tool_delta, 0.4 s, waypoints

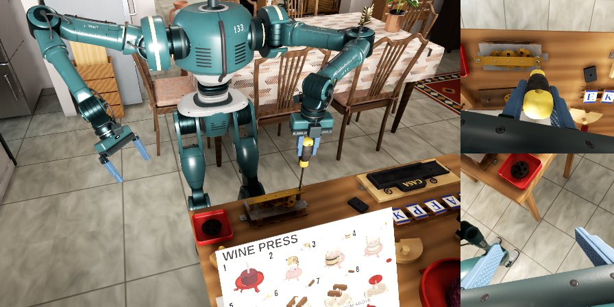R -312 639 759, 45 86 -24, -48 1 -87, 110. L 221 575 752, 0 100 0, 100 0 7, 33. Base. Camera 816, -1 61 79, 100 1 0

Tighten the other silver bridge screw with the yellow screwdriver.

R500500500 L502499504499500606467 B500500500
